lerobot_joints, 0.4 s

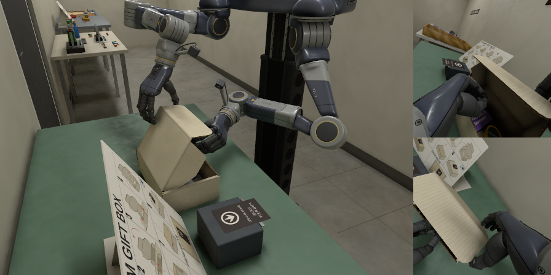R joints 16 100 -92 91 75 -80 74, 493 3 976, -19 -1 -98, 98 5 -19, 80, tips 13 -2 124, 21 92 125, 4 93 125, -12 93 122, -28 94 107. L joints 52 37 -123 113 -48 -92 159, 470 96 904, 85 -36 -37, -44 -89 -14, 0, tips 17 -46 121, 21 -55 125, 5 -51 124, -12 -57 121, -25 -52 109. Torso joints 542. Base. Camera 946 690 1328, -59 -65 -48, -73 68 -2
{"right_j1.pos": 15.9, "right_j2.pos": 100.4, "right_j3.pos": -92.2, "right_j4.pos": 90.8, "right_j5.pos": 75.3, "right_j6.pos": -79.8, "right_j7.pos": 74.5, "right_grip.pos": 83, "right_thumb_x.pos": 12.9, "right_thumb_y.pos": -2.3, "right_thumb_z.pos": 123.8, "right_index_x.pos": 21.1, "right_index_y.pos": 92.3, "right_index_z.pos": 125.3, "right_middle_x.pos": 4.1, "right_middle_y.pos": 92.9, "right_middle_z.pos": 125.3, "right_ring_x.pos": -12.5, "right_ring_y.pos": 93.0, "right_ring_z.pos": 121.6, "right_little_x.pos": -27.8, "right_little_y.pos": 93.9, "right_little_z.pos": 107.2, "left_j1.pos": 52.2, "left_j2.pos": 36.9, "left_j3.pos": -122.9, "left_j4.pos": 113.5, "left_j5.pos": -47.5, "left_j6.pos": -92.0, "left_j7.pos": 159.2, "left_grip.pos": 0, "left_thumb_x.pos": 17.1, "left_thumb_y.pos": -45.5, "left_thumb_z.pos": 121.3, "left_index_x.pos": 21.2, "left_index_y.pos": -54.8, "left_index_z.pos": 124.9, "left_middle_x.pos": 4.7, "left_middle_y.pos": -50.7, "left_middle_z.pos": 124.1, "left_ring_x.pos": -12.2, "left_ring_y.pos": -56.8, "left_ring_z.pos": 120.9, "left_little_x.pos": -24.7, "left_little_y.pos": -51.6, "left_little_z.pos": 109.3, "t1.pos": 542.5, "forward.pos": 0.0, "left.pos": 0.0, "turn_left.pos": 0.0}

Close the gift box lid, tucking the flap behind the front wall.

{"right_j1.pos": 13.4, "right_j2.pos": 97.2, "right_j3.pos": -93.0, "right_j4.pos": 86.1, "right_j5.pos": 77.9, "right_j6.pos": -81.0, "right_j7.pos": 73.3, "right_grip.pos": 78, "right_thumb_x.pos": 14.6, "right_thumb_y.pos": 2.9, "right_thumb_z.pos": 124.3, "right_index_x.pos": 21.0, "right_index_y.pos": 92.7, "right_index_z.pos": 125.2, "right_middle_x.pos": 4.1, "right_middle_y.pos": 91.3, "right_middle_z.pos": 125.3, "right_ring_x.pos": -12.4, "right_ring_y.pos": 92.6, "right_ring_z.pos": 121.7, "right_little_x.pos": -27.8, "right_little_y.pos": 93.9, "right_little_z.pos": 108.2, "left_j1.pos": 51.7, "left_j2.pos": 36.7, "left_j3.pos": -122.7, "left_j4.pos": 113.3, "left_j5.pos": -47.9, "left_j6.pos": -92.4, "left_j7.pos": 158.8, "left_grip.pos": 0, "left_thumb_x.pos": 15.0, "left_thumb_y.pos": -41.3, "left_thumb_z.pos": 124.4, "left_index_x.pos": 20.6, "left_index_y.pos": -50.5, "left_index_z.pos": 125.3, "left_middle_x.pos": 3.7, "left_middle_y.pos": -50.7, "left_middle_z.pos": 125.1, "left_ring_x.pos": -12.2, "left_ring_y.pos": -53.8, "left_ring_z.pos": 121.8, "left_little_x.pos": -27.2, "left_little_y.pos": -52.8, "left_little_z.pos": 109.3, "t1.pos": 542.4, "forward.pos": 0.0, "left.pos": -0.1, "turn_left.pos": 0.0}
